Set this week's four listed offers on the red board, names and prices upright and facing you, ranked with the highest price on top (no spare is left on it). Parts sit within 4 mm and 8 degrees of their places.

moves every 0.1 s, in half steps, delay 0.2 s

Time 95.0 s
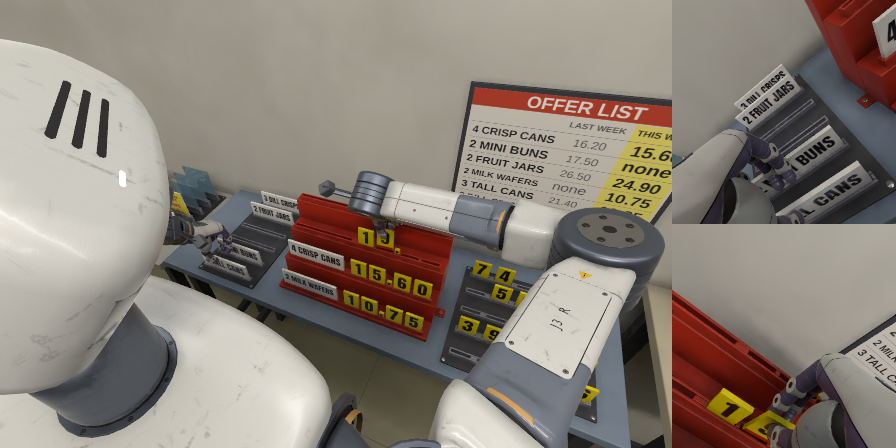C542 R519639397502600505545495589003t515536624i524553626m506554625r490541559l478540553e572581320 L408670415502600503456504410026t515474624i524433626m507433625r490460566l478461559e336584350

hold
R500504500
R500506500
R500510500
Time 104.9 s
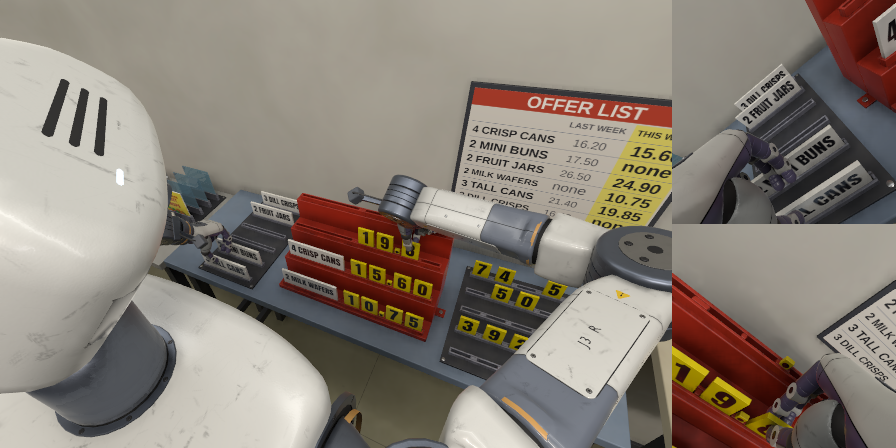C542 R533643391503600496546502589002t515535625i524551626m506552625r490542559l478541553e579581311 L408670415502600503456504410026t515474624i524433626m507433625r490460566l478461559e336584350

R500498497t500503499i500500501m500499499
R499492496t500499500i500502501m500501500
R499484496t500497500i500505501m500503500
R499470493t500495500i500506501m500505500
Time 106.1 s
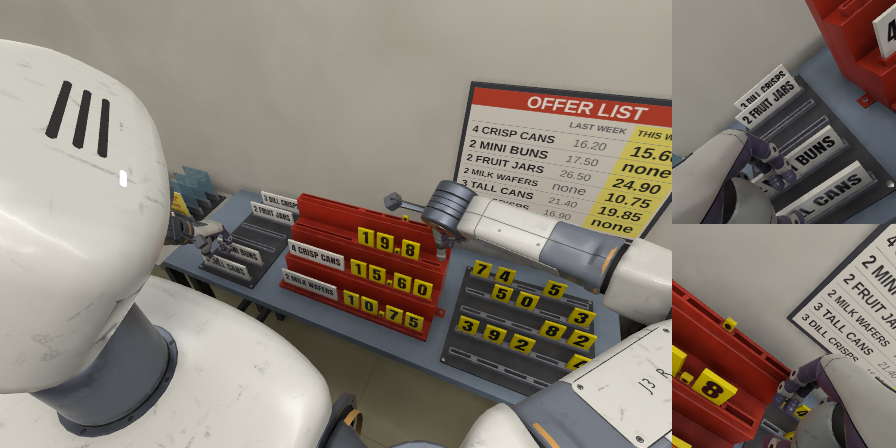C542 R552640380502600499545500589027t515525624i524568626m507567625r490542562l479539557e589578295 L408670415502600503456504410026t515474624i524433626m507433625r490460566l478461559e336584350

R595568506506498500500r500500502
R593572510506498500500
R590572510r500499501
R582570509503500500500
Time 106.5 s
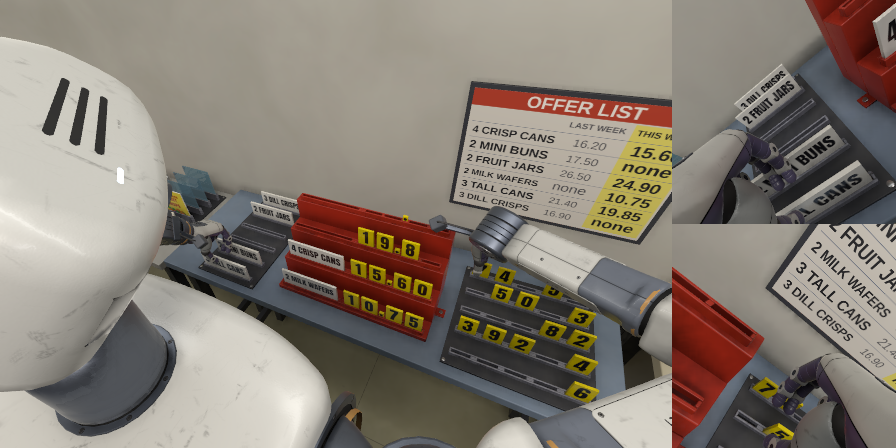C542 R572653379502600501544498590026t515526624i524567625m507567625r490542564l478539559e593584283 L408670415502600503456504410026t515474624i524433626m507433625r490460566l478461559e336584350

R570564509r500499501
R545550506
R521536503
R506518500
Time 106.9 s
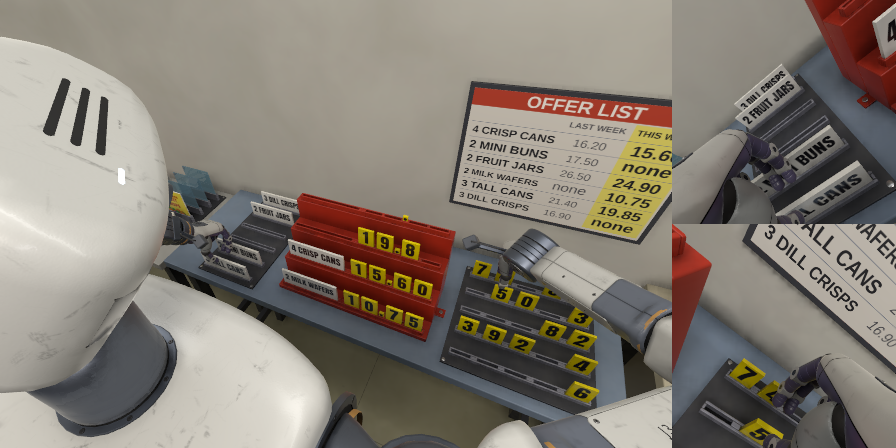C542 R588667380501600502544498590026t515526624i524567625m507567625r490541565l478539559e593589281 L408670415502600503456504410026t515474624i524433626m507433625r490460566l478461559e336584350

R500506500502500499500
hold
hold
R500510500t500505500i500496500m500495500 L500510500t500495500i500506500m500505500
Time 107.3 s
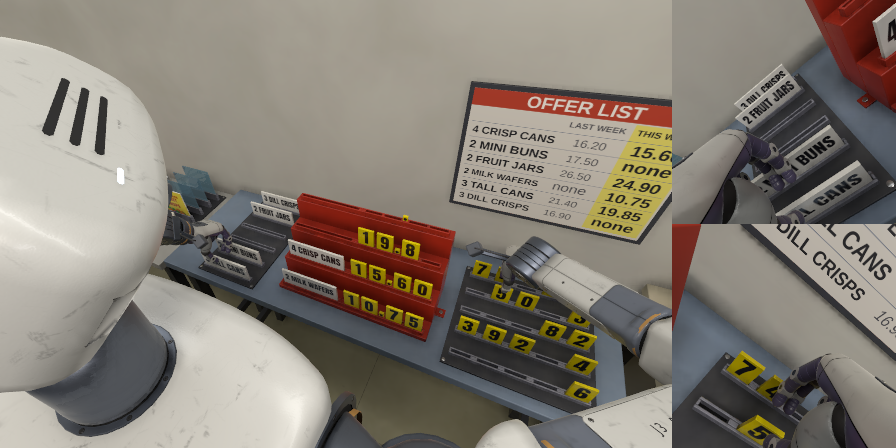C542 R589670381502600503544497590026t515526624i524567625m507567625r490541566l478539559e593591281 L408670415502600503456504410026t515474624i524433626m507433625r490460566l478461559e336584350

R500518500 L500520500
R498526501m500495500 L500530500t500495500i500506500
R498528501t500504500i500496500m500495500 L500532500t500495500i500507500m500505500
R500522500t500504500i500496500m500495500 L500524500t500495500i500506500m500505500
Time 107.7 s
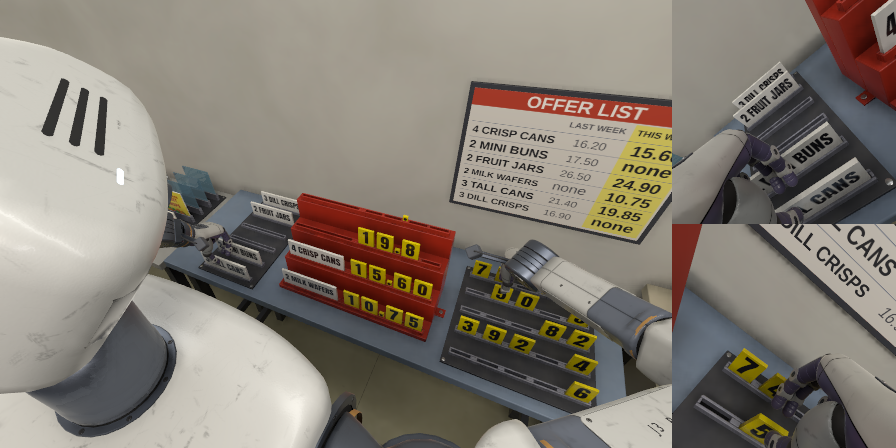C542 R589672381502600503544496590019t515530624i524564625m507563625r490541566l478539559e593592282 L408673415502600503456504410018t515470624i524438626m507437625r490460566l478461559e336584351

R500514500t500504500i500496500m500495500 L500514500t500495500i500507499m500505500
Rt500504500i500496500m500495500 Lt500495500i500507499m500505500
Rt500504500i500496500m500495500 Lt500495500m500505500
Rt500504500i500496500m500495500 L500500500t500500499i499500500m500505500
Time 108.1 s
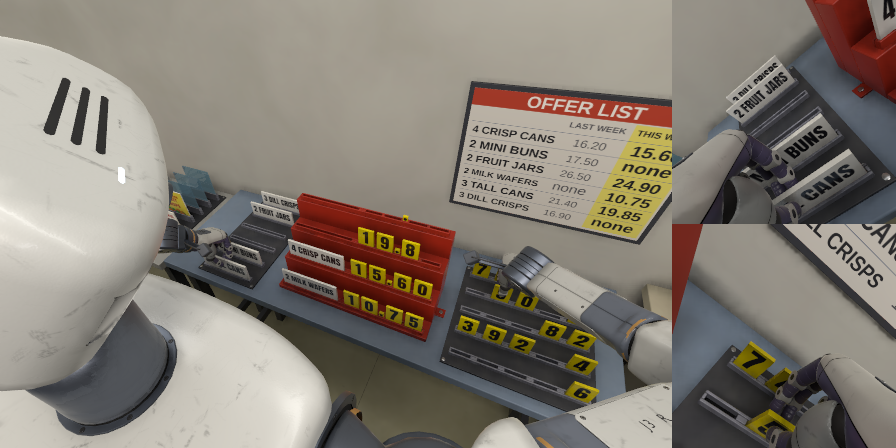C542 R589677381502600503544497590009t515534624i524560625m507558625r490541566l478539559e592595283 L408677415502600503456504410006t515465625i524445626m507442625r490460566l478461559e338585353

Rt500504500i500496500m500495500 Lt500498499i499501499m500503500
Rt500499500i500496500m500500499 L500502500t501491497i498505498m499502498r500500499
R500498500i500495500 L500500500t502484495i498508497m499504497r500500497l501500497
R500488500t500505499i500499500m499496499 L500490500t502480493i498509497m499506496
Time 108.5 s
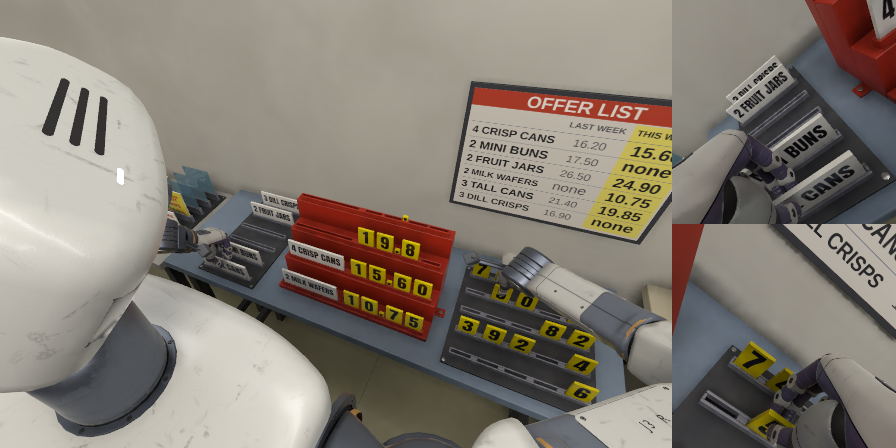C542 R589677381502600503544496590003t515536625i524555625m507554626r490541566l478539559e592595283 L408677415502600503456504410004t515465625i524446625m507447626r490460566l478461559e338585353

R500472500t501510497i499499499m499494498r500500498l501500498 L500476500i498510497r500500497
R502446499i499500499r500500497e508468488 L500454500r500500497l501499497
R499426498i499498498l501500497e508460491 L500436500t502483494i497510496
R486420499t500508498m500496499r500500497 L506428500r500500497
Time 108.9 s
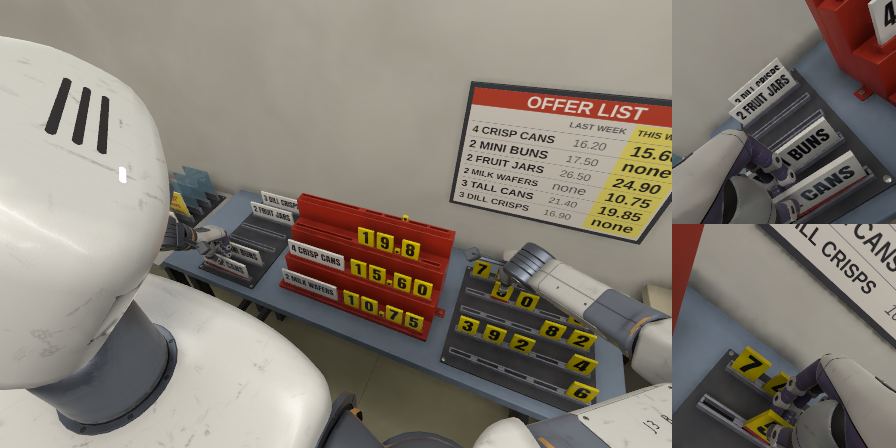C542 R589673381502600503544497590002t515536625i524555626m506553626r490541565l479539558e592594282 L408674415502600503456504410001t515463624i524447626m506446625r490460562l479461557e337585353

R469424500i499496499r500500497l500500498 L517432499m500507496r500500497l500500498
R443432501l500501498 L544442496
R419432503 L571448497501500502500r500499497l500500498
R405434505m500495498r500501498l500501499 L590452495
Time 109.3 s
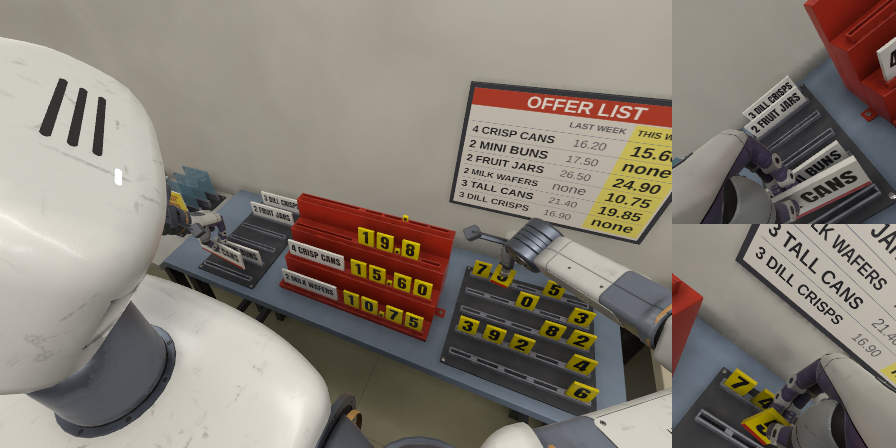C542 R585657381502600503544496590002t516537625i523555625m506553626r490540561l479539556e594586280 L411660415502600503456504410001t514463624i523448626m506446625r490460559l479460554e334583348

R402436505500500500500 L597452494503500503500
R400440506 L597454494504500502500r499499499l500499499e551498572
R397446509e482472552 L600454494e561490574
R403466512e478480558 L600456497503500500500
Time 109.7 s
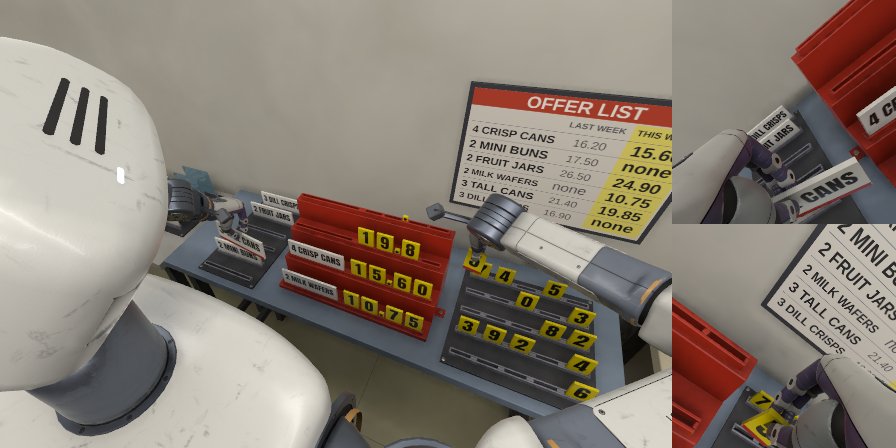C542 R565643382502600504544496590002t516537625i523555626m507553626r490541559l478540554e593582284 L429650414500600505456505410001t514463624i523448626m507446625r490459557l479460552e341584358

R415486514e475490558 L602462497503500503500r500498499l500499499
R444508511e481502542 L605468503504500502500
R474518506 L605474506504502502500
R491514502501500502500 L607476506
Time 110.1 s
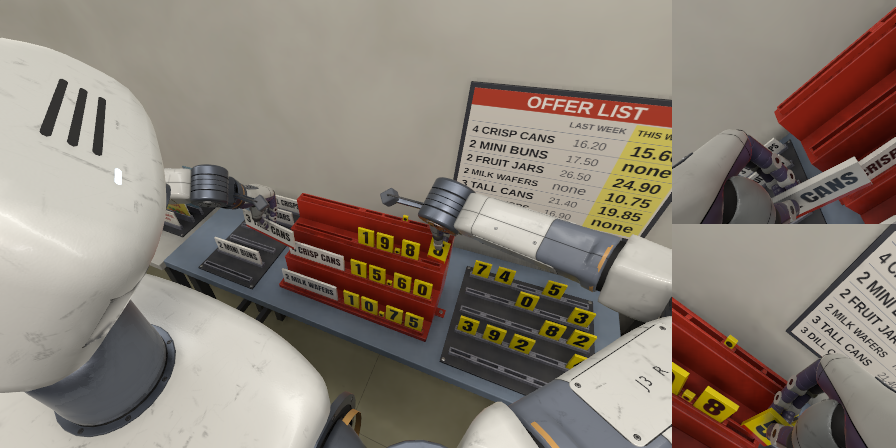C542 R546637384502600504544496590002t516537625i523555626m507553626r490541559l478540554e588578295 L450641413499600507456506410001t514463624i523448626m507446625r490458556l478459551e355582374

L606480507503500500500
Rt499507498i500497499m499495497l500500499 L593486508
L576494506
L551506504
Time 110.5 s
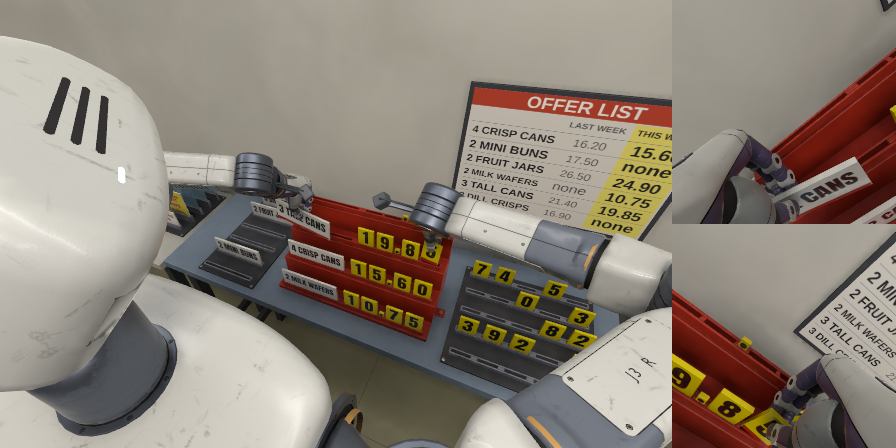C542 R544639385502600504545496589002t516537625i523555626m507553626r490541559l478540554e587579298 L472637415499600509456508411001t514463624i523448626m507446625r490457556l478458551e376581387

L525514502
R499500498 L508510501
hold
hold
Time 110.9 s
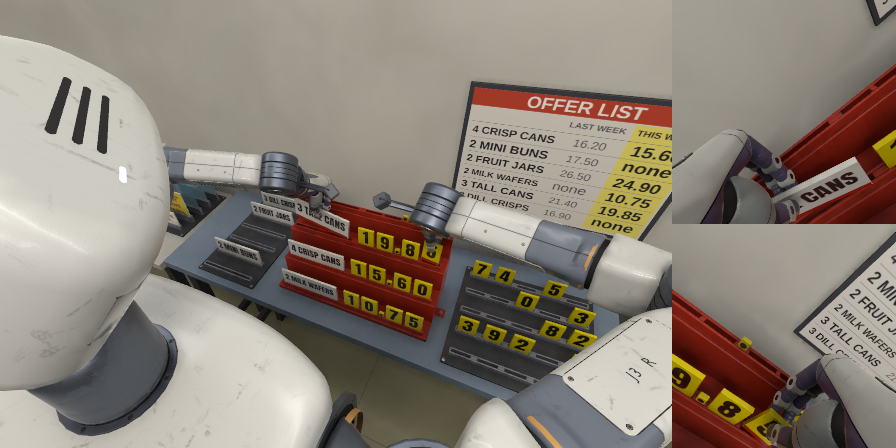C542 R544639385502600504544496589002t515536625i524555626m507552626r490541559l478540553e587579298 L482638415499600509456508411001t514463624i523448625m507446625r490457556l478458551e387582391

hold
R501500502500494497500 L500502500499494498500
R500500503499486496500 L498504501497488497500e507496502
R500500503498482494500 L498504501496484495500
R500500503499484493500 L500504500496486495500
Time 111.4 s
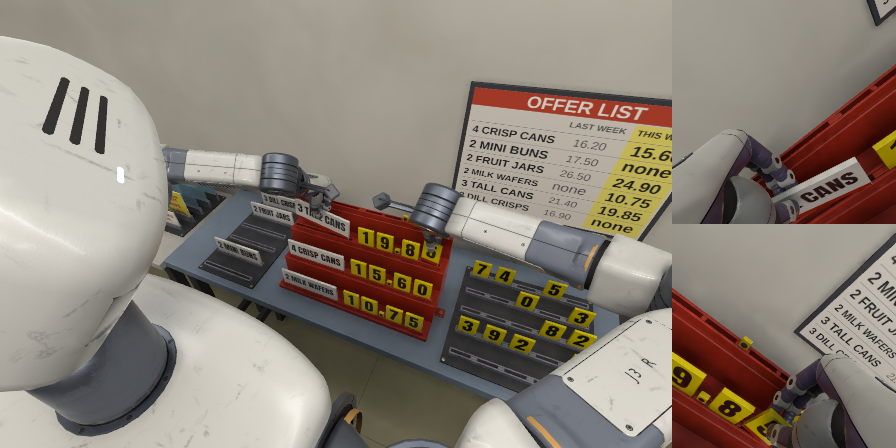C542 R544639385502600504543495590002t515536625i524555626m507552626r490541559l478540553e587579298 L482638415499600509457508410001t514463624i523448625m507446625r490457556l478458551e388582391

R500500503 L500504500496492498500
R500504500 L500506500
R500508500 L500506500
R500510500 L500508500
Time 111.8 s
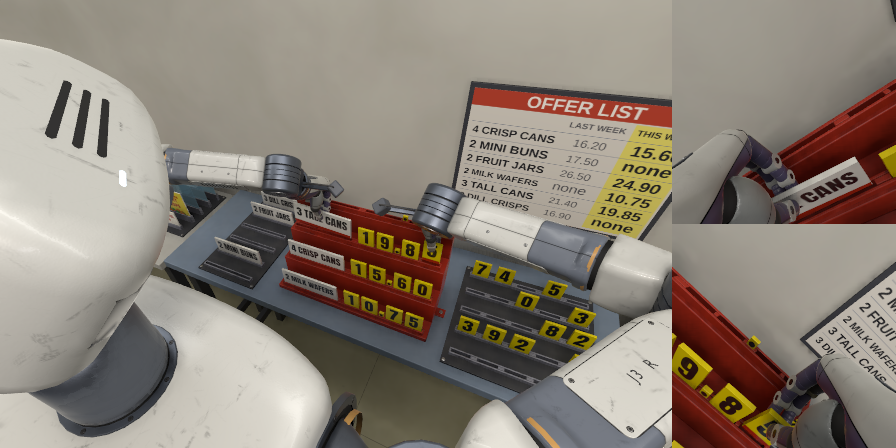C542 R544639385506600504533494594002t515536625i524555626m507552626r490541559l478540553e587579298 L481639415501600506466506406001t514463624i523448625m507446625r490457556l478458551e389582391

R500512500 L502508499
R500516500 L502508499
R500516500 L502508499t503483494i498508497m499508496
R500512500 L502510499
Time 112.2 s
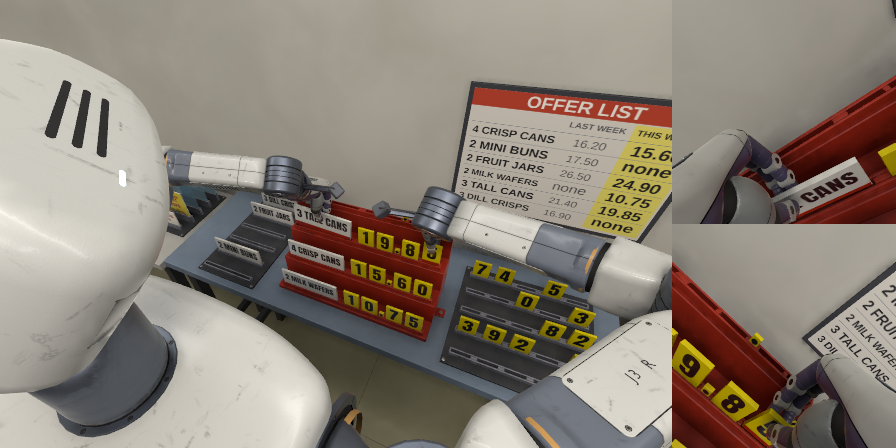C542 R544641385506600504533494594002t515536625i524555626m507552626r490541559l478540553e587579298 L482641415501600506466506406001t514463624i523448625m507446625r490457556l478458551e389583391

L500510500500500497500
L498508501
L497508503499500496500
L497508503496500495500
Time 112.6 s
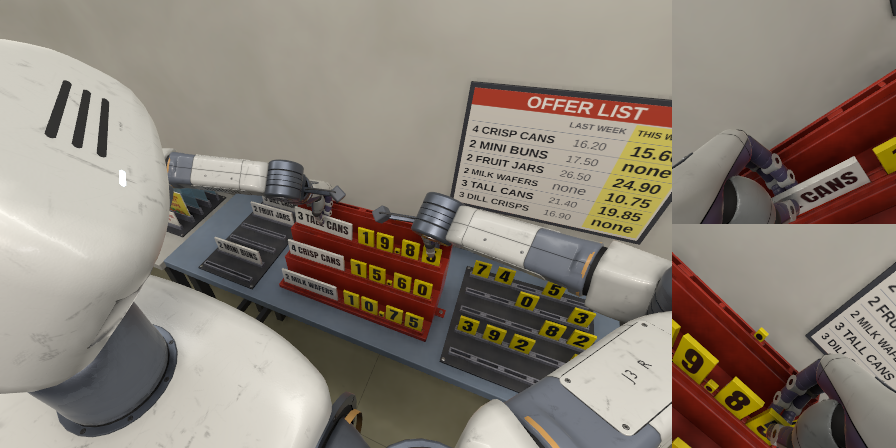C542 R544643385506600504533494594002t515536625i524555626m507552626r490541559l478540553e587581298 L482643415502600506466506406001t514463624i523447626m507446625r490457556l478458551e389584391

L497506503496500495500
L497504500499500496500
L498502501
R500502500500498500500
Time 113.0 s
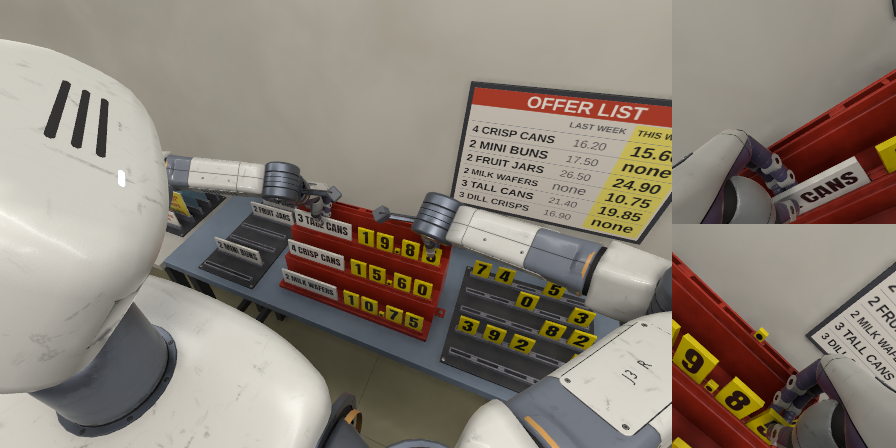C542 R544643385506600504533494594002t515536625i524555626m507552626r490541559l478540553e587581298 L481644416505600504466505406001t514463624i523448626m507446625r490457556l478458551e388586390

hold
L500502500
hold
hold
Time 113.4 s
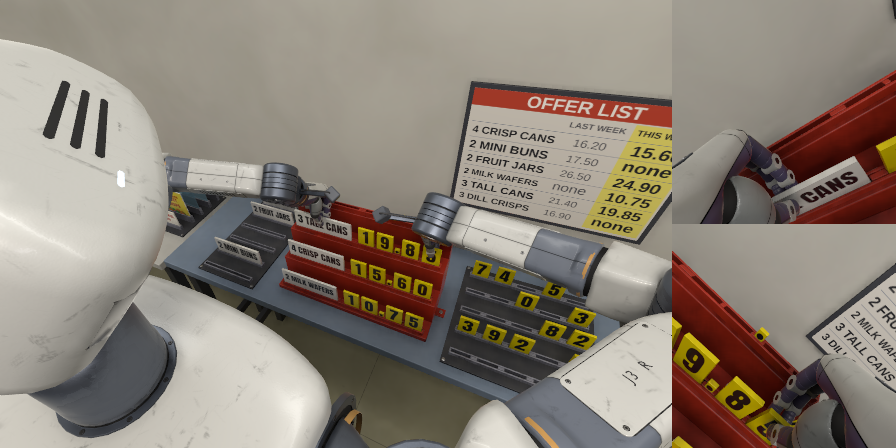C542 R544643385506600504533494594002t515536625i524555626m507552626r490541559l478540553e587581298 L481644416506600504466506406001t514463624i523448626m507446625r490457556l478458551e387586390

R500500500t499505498i500498499m500496498 L500500500t502487496i499506497m499506497
R499498498t500502500i500499500m500499500 L499498498t501496499i500502499m500502499
R499494498t500499500i500501500m500501500 L497492497t500501500i500499500m500499500
R499486496t500497500i500504500m500504500 L497484497t500503500i500497500m500497500
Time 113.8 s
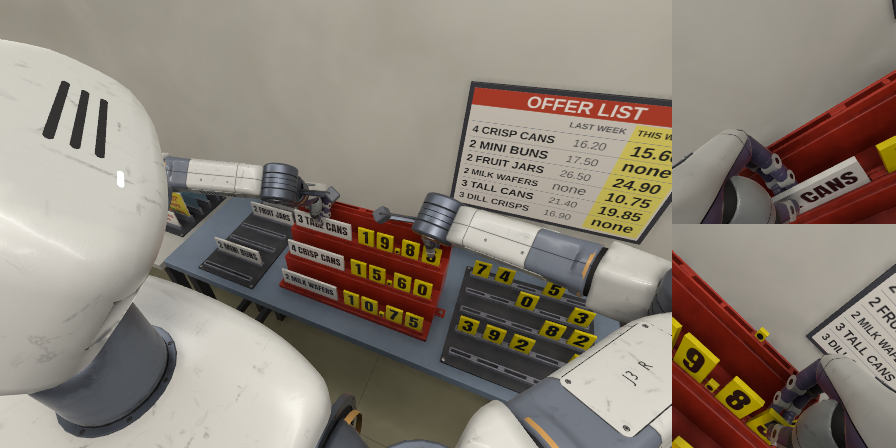C542 R544643385506600504533494594002t515536625i524555626m507552626r490541559l478540553e587581298 L481644416506600504466506406001t514463624i524448626m507446625r490457556l478458551e387586390

R499470493t500495500i500506500m500505500 L495468494t500505500i500495500m500495500
R504460486t500488499i500512500m500515499r500500502l500499502 L487456498t501512499i499485500m500487500r500502504l500501504
R525472476500502500500t500492500m500513500r500499505l501498503 L464464513t501509500i500487500m500490500l500501503e465476490
R550496466m500509500l501498503 L438482529t501505500i500491500r500502507l501502506
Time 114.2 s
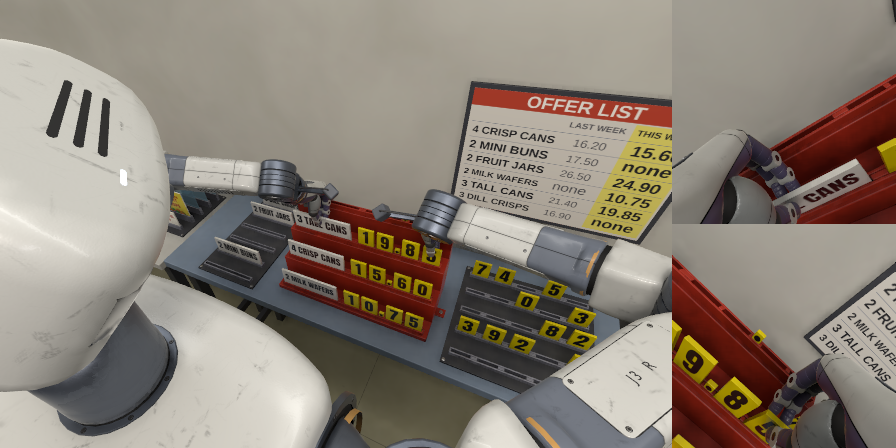C542 R544640384506600504533494594009t515533625i524558625m507555626r490541559l478540553e588579297 L480641415506600504466506406007t514466624i524445625m507443625r490457556l478458551e386585390

R568522453500504503500t499500500i500502500r500499505l501499503e527504427 L417500544498502501500i500498500r500500504l500501503
R578540444500506503500r500500502 L408510555498504501500r500500504
R579552438500508503500r500500502 L408526562500506503500r500500502l500500502
R576558438500508503500l500500501 L416540568500506503500r500500502
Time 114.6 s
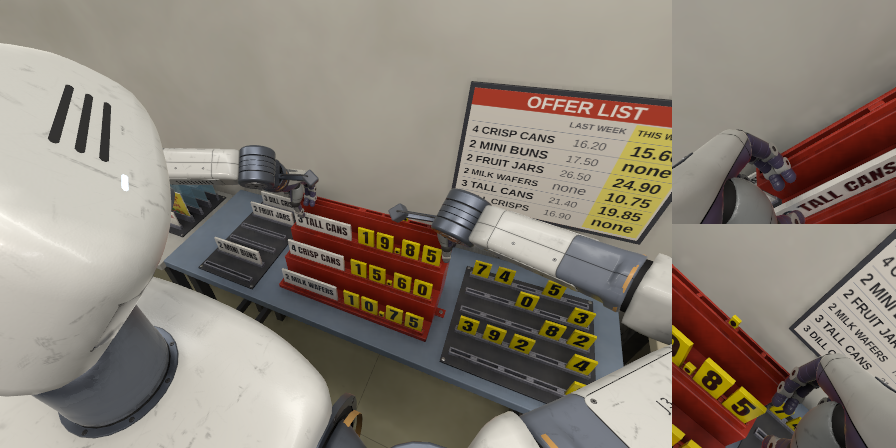C542 R553639378505600504534494594028t515525625i524568626m507568626r490540564l479538557e592578286 L469636420506600504466506406026t515474624i524432626m507433625r490459562l478460556e375581386

R574560439500506503500 L432548581500506503500r500500502
R573560441500506503500l500501501 L445556586500506503500l501500502
R574562439500508503500 L453560590500506503500r500501501
R573562441500508503500l500501501 L456560590500504503500r500501501
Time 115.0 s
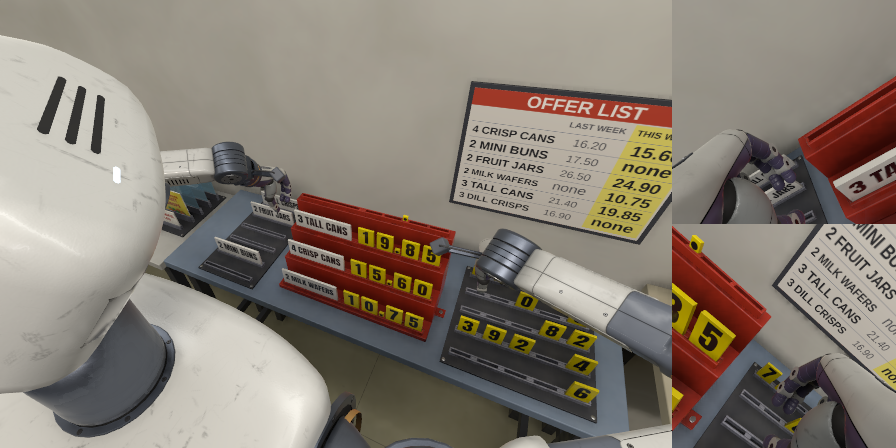C542 R569650364503600504539495592027t515526625i524568626m507568626r490540566l479538558e596583268 L452644435504600503461505408026t515474624i523433626m507433625r490459565l478461558e363583380

R566560444 L456560590501504502500e527514516
R556556452498504501500 L457562589501506502500
R537546469 L462560582
R518532487 L466558571
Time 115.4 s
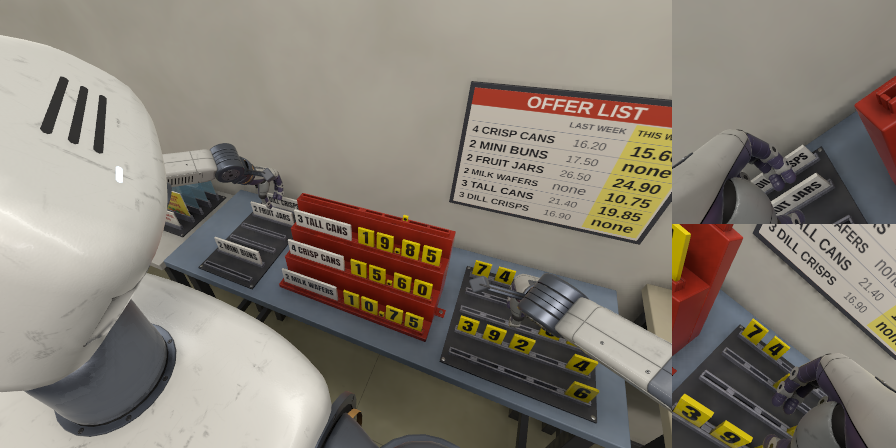C542 R583663352502600503544496590027t515526625i524568626m507568626r490540566l479539559e596586254 L442656453502600502458503409026t515474624i523433626m507433625r490460566l479461559e366587381

R505518496 L478548548
L489536525
L498518507
hold
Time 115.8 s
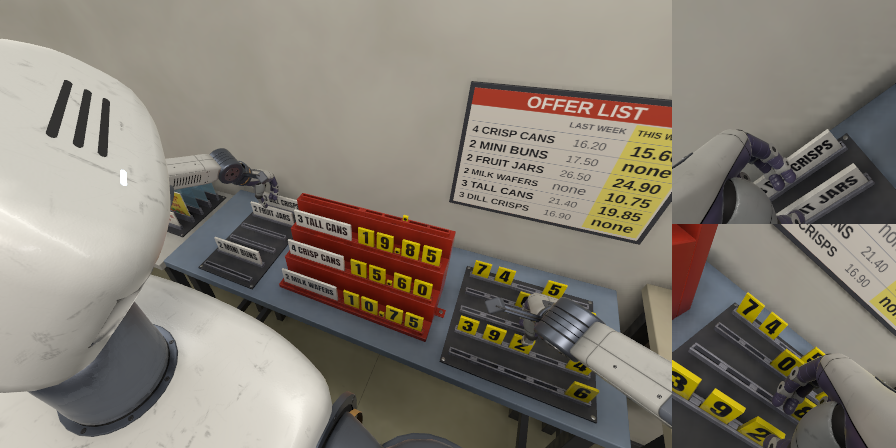C542 R588670348501600503545497589027t515526625i524568626m507568626r490540566l479539559e595588251 L435668468502600503456503410026t515474624i523433626m507433625r490460566l479461559e374592385

hold
hold
hold
hold
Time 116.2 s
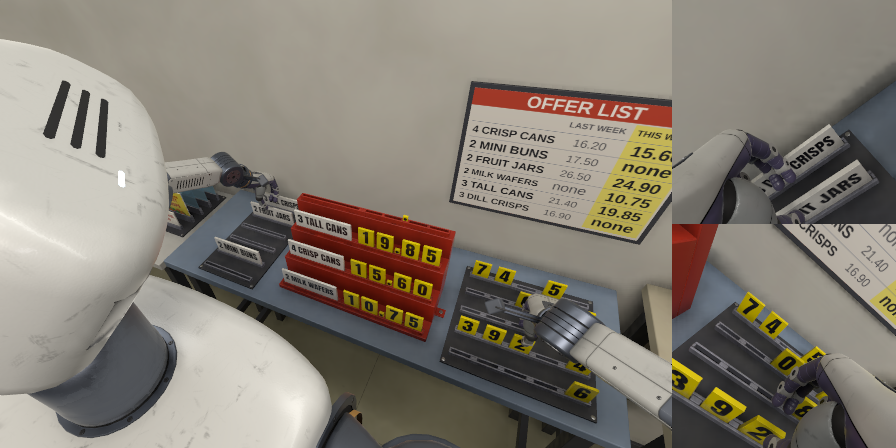C542 R588670348501600503545497589027t515526625i524568626m507568626r490540566l479539559e596588251 L434670469502600503456504410026t515474624i523433626m507433625r490460566l479461559e375594385

R500508500t500507500i500494500m499494500
R502518499e501500510
R503526500i500494500m500494500
R501528502t500506500i500494500m500494500
R500524500t500505500i500494500m500494500
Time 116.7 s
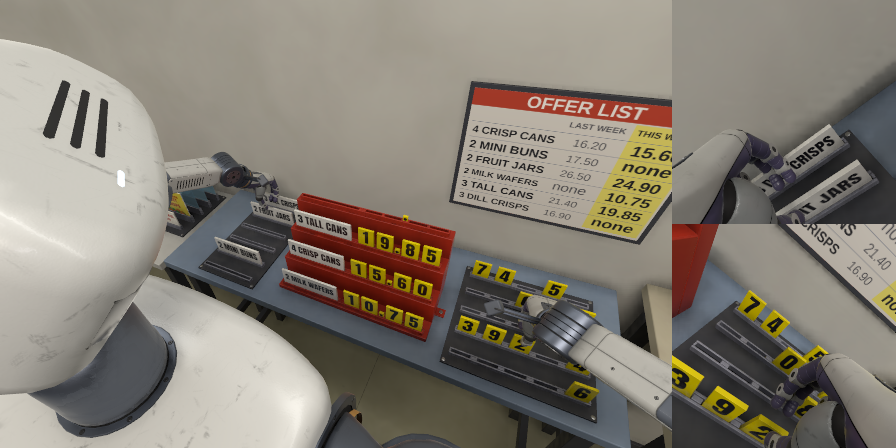C542 R588672348501600503545497589018t515530625i524563626m506564626r490540566l479539559e596588252 L434670469502600503456504410026t515474624i523433626m507433625r490460566l479461559e375593385

R500514500t500506500i500494500m500494500
Rt500506499i500493499m500494499 L500500500
Rt500506499i500494499m500494499
Rt501505498i499498499m500498498
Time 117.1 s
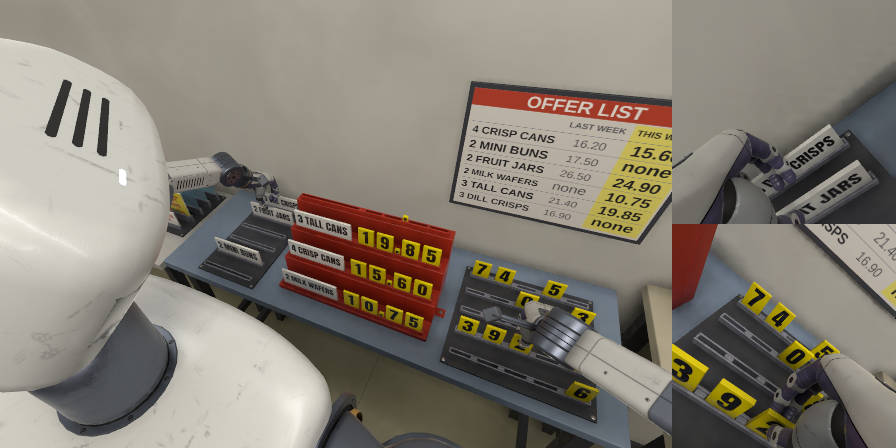C542 R589677348501600503545497589005t515536625i524557626m506557626r490540566l479539559e596589253 L434670469502600503456504410026t515474624i523433626m507433625r490460566l479461559e375593385

Rt501508497i498498499m500498498r500500497l500500497
hold
R500498500t501507498r500500497l501500497
R500488500r500500497l501501498
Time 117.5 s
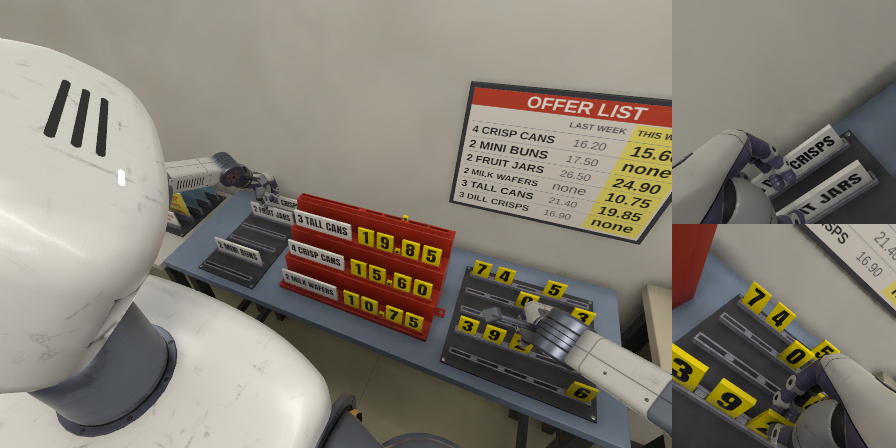C542 R589677348501600503545497589003t515538625i524555626m506555625r490540565l479539559e596589254 L434670469502600503456504410026t515474624i523433626m507433625r490460566l479461559e375594385

R500474500
R500450500t501506498r500501497l500501498
R498430501
R491426505
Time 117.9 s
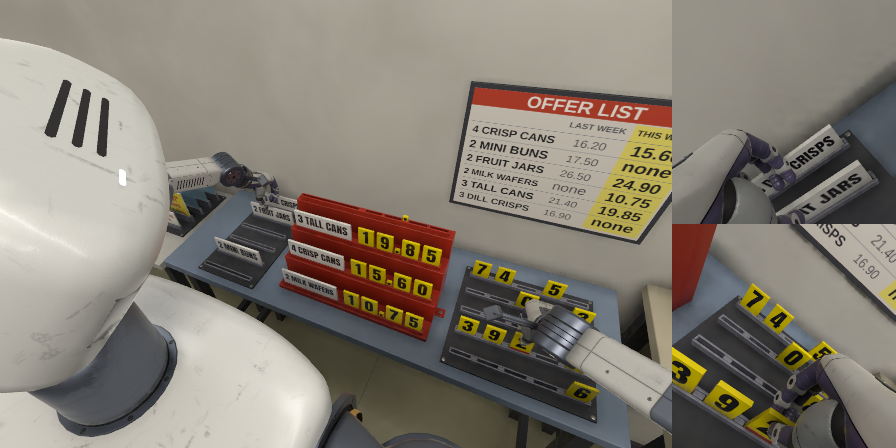C542 R589674348502600503545497589003t515538624i523555626m507556625r490540561l479540555e596589253 L434670469502600503456503410026t515474624i523433626m507433625r490460566l479461559e375594385

R478432514
R455440530
R434442546
R420442555e506482569
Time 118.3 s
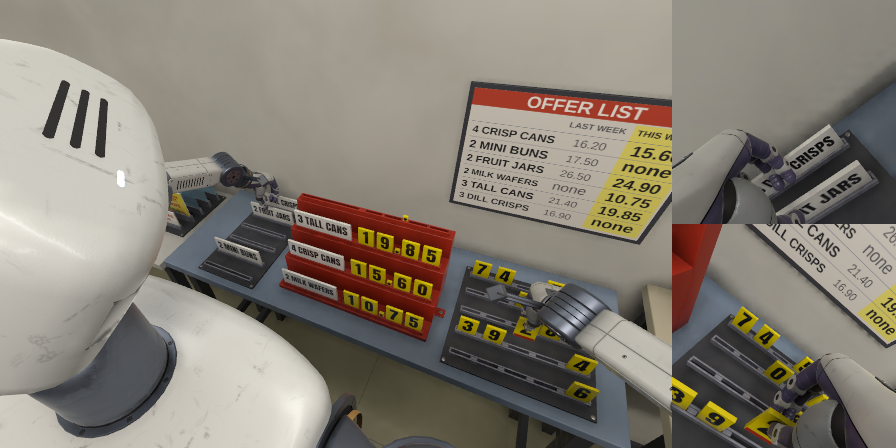C542 R587660349502600503545497589003t515538624i523555626m507556625r490541560l479541554e596585249 L434670469502600503456504410026t515474624i523433626m507433625r490460566l479461559e375594385

R418444554e501482578
R418444554e499482582
R418446554e490480590
R416446556502500499500e485476594
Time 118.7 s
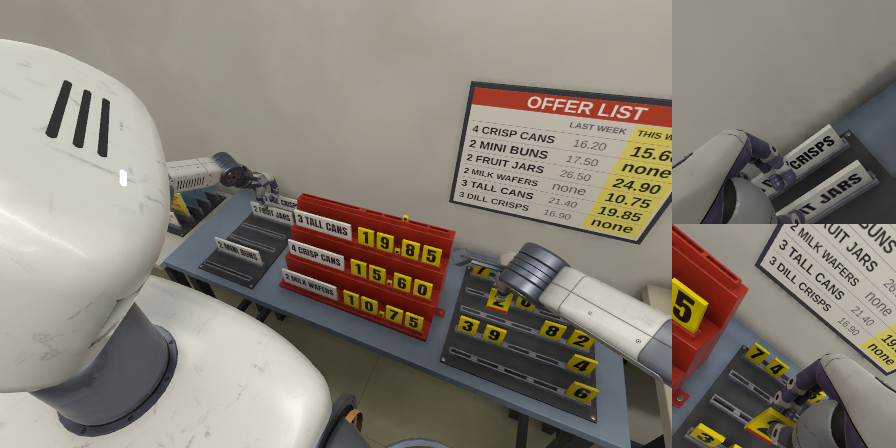C542 R571648359502600503545497589003t515538624i523555626m507556625r490541560l479541554e596582262 L434670469502600503456503410026t515474624i523433626m507433625r490460566l479461559e375593385

R416448556
R415448557
R417448560
R419450566
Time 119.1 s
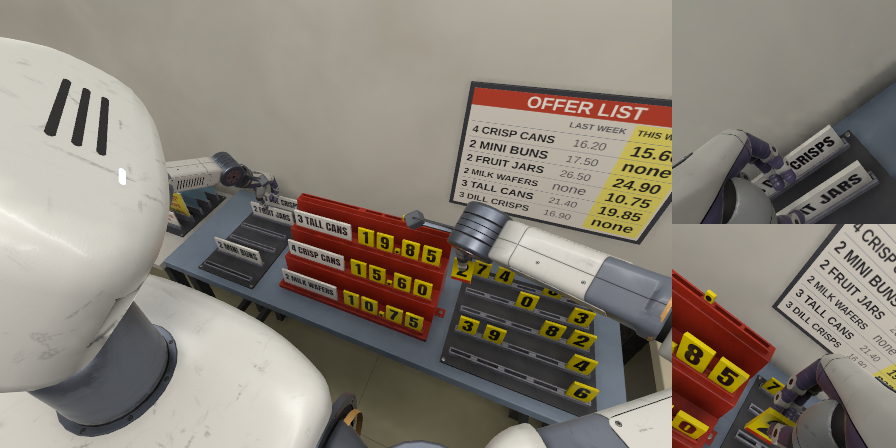C542 R554636371502600504545496589003t515538624i523555626m507556625r490541560l479541554e593577282 L434670469502600503456504410026t515474624i523433626m507433625r490460566l479461559e375593385

R422460569
R424468578501498502500
R427474583
R430480588
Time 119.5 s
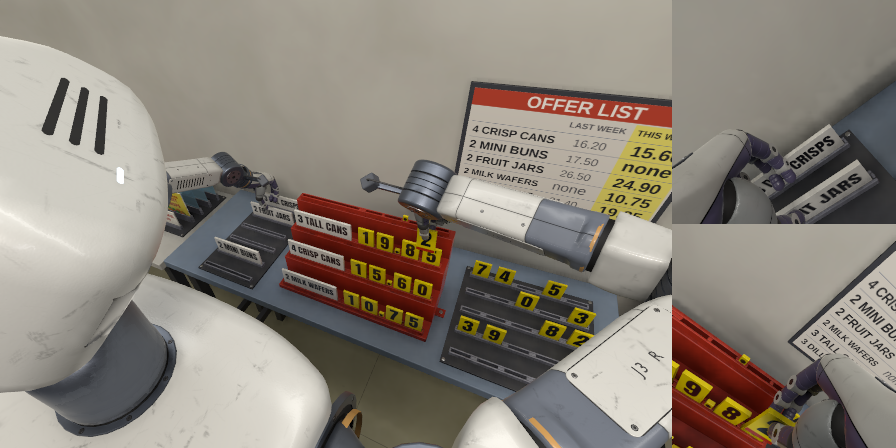C542 R537626384502600503545496589003t515538624i523555626m507556625r490541560l479541554e585573302 L434670469502600503456503410026t515474624i523433626m507433625r490460566l479461559e375593385

R433486588502500499500
R439492583
R449498570
R468508546
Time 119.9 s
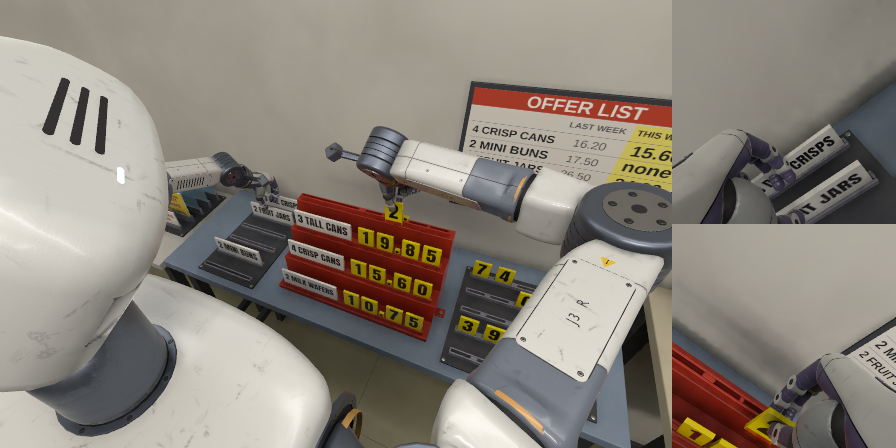C542 R522622403502600503544496590003t515538624i523555626m507556625r490541560l479541554e570571320 L434670469502600503456503410026t515474624i523433626m507433625r490460566l479461559e375593385

R484514524
R496512508
hold
hold
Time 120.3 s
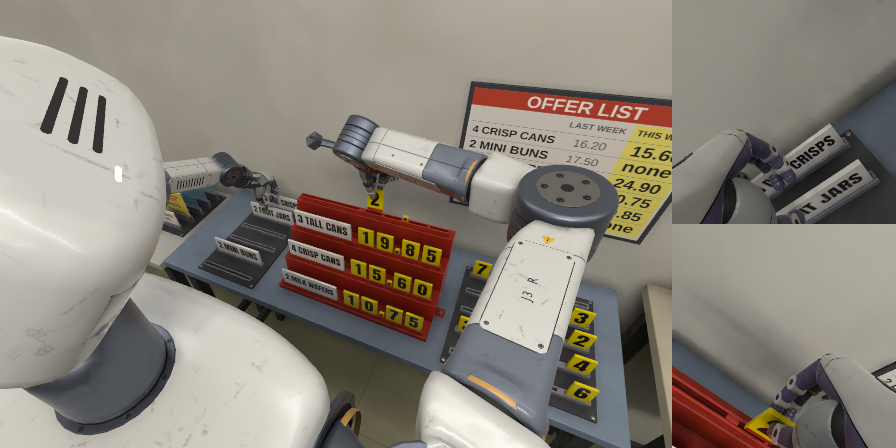C542 R514623413502600504544496590002t515538624i523555626m507556625r490541560l479541554e561572328 L434670469502600503456503410026t515474624i523433626m507433625r490460566l479461559e375593385

R500500500
hold
R500502500503500500500
R500504497507500502500
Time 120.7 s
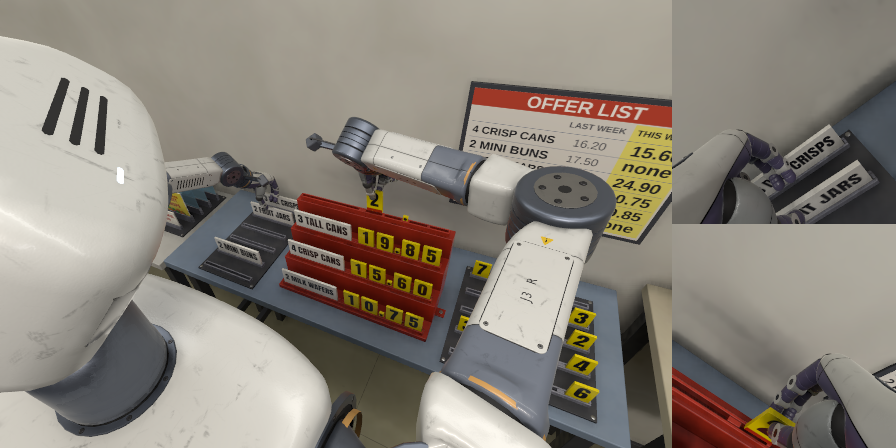C542 R514624413502600504544495590002t515538624i523555626m507556625r490541560l479541554e560572329 L434670469502600503456504410026t515474624i523433626m507433625r490460566l479461559e375593385

R500506497508500504500
R502508499
R500512500
R500516500
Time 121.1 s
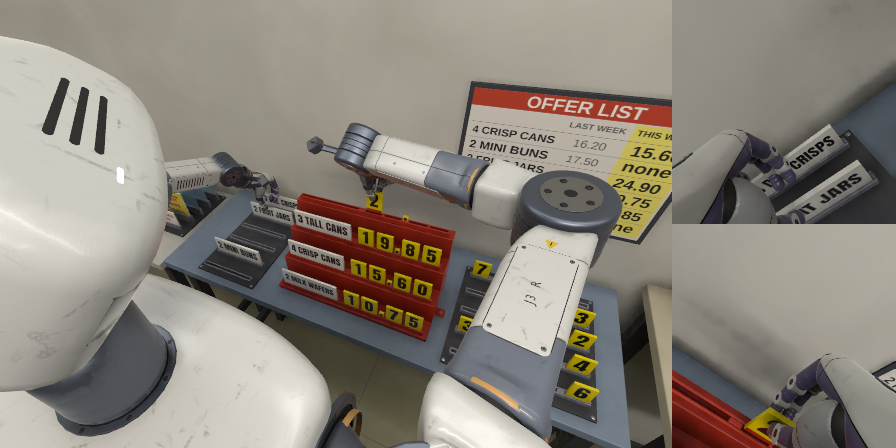C542 R514624413500600508544492589002t515538624i523555626m507556625r490541560l479541554e562573328 L434670469502600503456504410026t515474624i523433626m507433625r490460566l479461559e375593385

R498516501t500505498r499501499l500500499
R500514500
R500508500
R500504500
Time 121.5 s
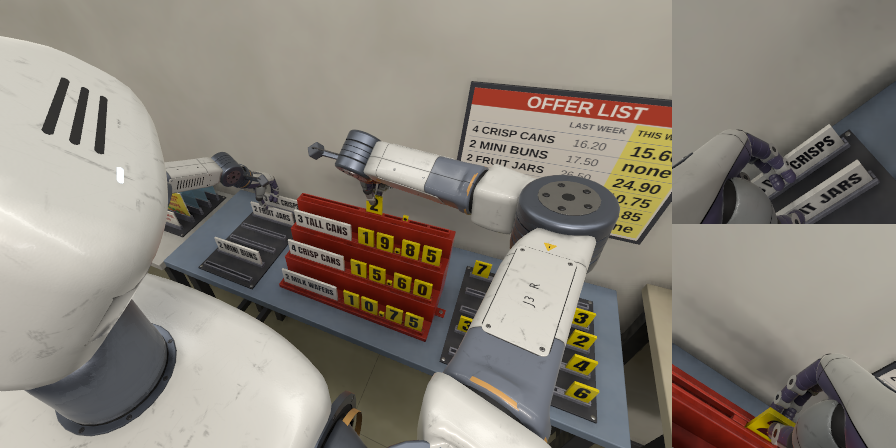C542 R514628413500600508544492589003t515538624i523555626m507555625r490541559l479541554e562574328 L434670469502600503456503410026t515474624i523433626m507433625r490460566l479461559e375593385

hold
hold
R499500498t500503499i500498499m500499499
R500498497t501500500i500501500m500500501
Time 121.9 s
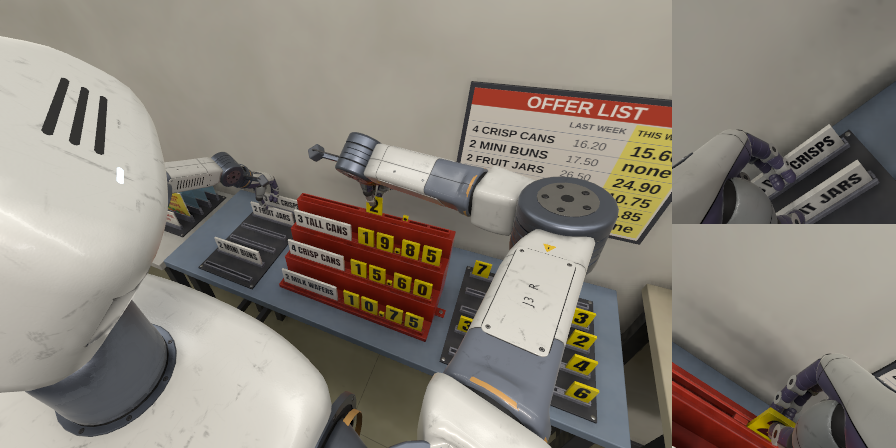C542 R514628413500600508544492589003t514538624i523555626m507555625r490542559l478541553e562575328 L434670469502600503456504410026t515474624i523433626m507433625r490460566l479461559e375593385

R500492497t500498500i500503500m500502500
R499486496t500496500i500505500m500504500
R498474494t500489500i500511500m500511499r500500502l500500502
R505466493t500491500l500500503
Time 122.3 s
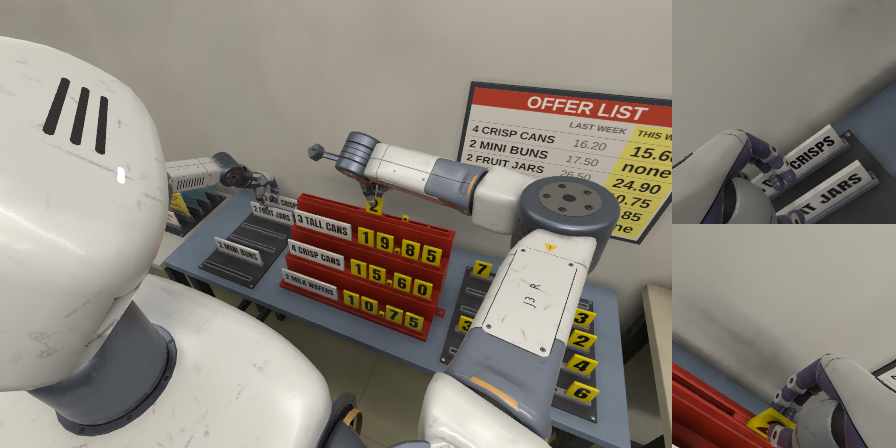C542 R514627413500600508544492589006t515536624i523557626m507557625r490542559l478541553e562575328 L434670469502600503456504410026t515474624i523433626m507433625r490460566l479461559e375593385

R526474491
R553494489r500500502
R580514489r500500502l500500502
R597528491499500498500
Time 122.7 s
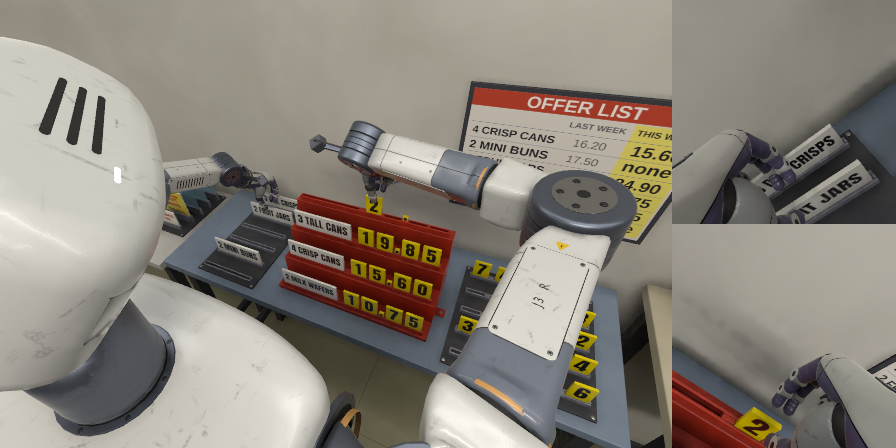C542 R517622411500600509544492589025t515527624i523567626m507567625r490542561l478541556e564572326 L434670469502600503456504410026t515474624i523433626m507433625r490460566l479461559e375593385

R603534491497500500500r500500502
R603534491497500500500r500500502l501500501
R604534490
R604536490499500498500
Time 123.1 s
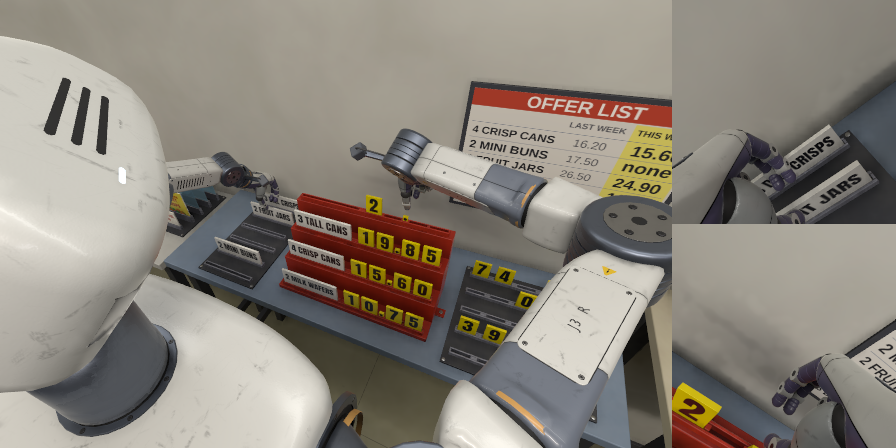C542 R537628409501600507544493589026t515527624i523567626m507567625r490542563l478540558e574574317 L434670469502600503456504410026t515474624i523433626m507433625r490460566l479461559e375593385

R605542487r500499501l500499501
R600546485497500500500
R595552482r500499501
R591558478497502500500r500499501
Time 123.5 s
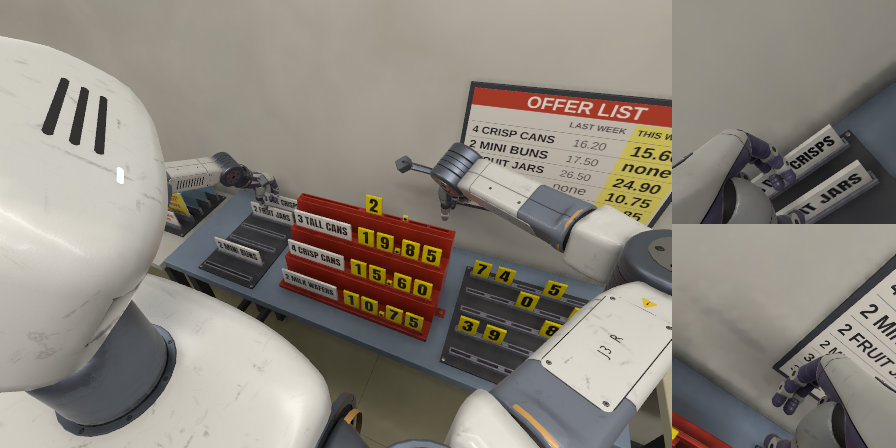C542 R559636407501600506544494590026t515527624i523567626m507567625r490541565l478540559e582579307 L434670469502600503456504410026t515474624i523433626m507433625r490460566l479461559e375593385

R584566473l501500501
R580572471
R576576469499500498500e512524474
R575574471
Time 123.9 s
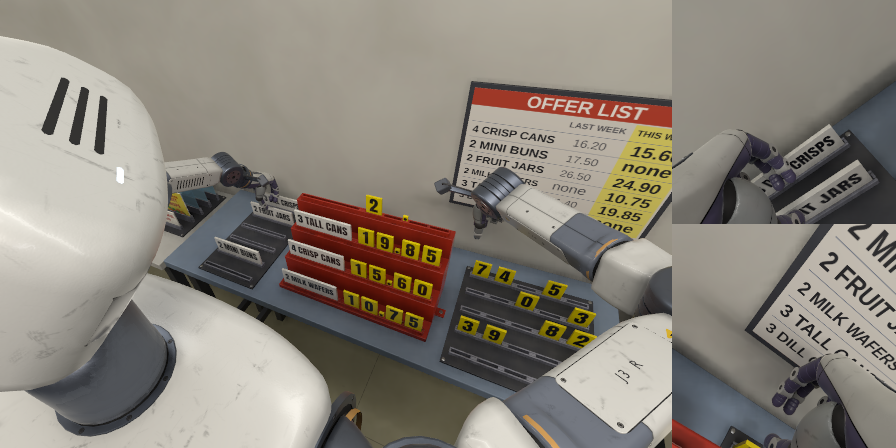C542 R577649402501600504545496589026t515527624i523567626m507567625r490540566l478539559e586584299 L434670469502600503456504410026t515474624i523433626m507433625r490460566l479461559e375593385

R567570474
R557566478
R535550486500500500500
R518534493
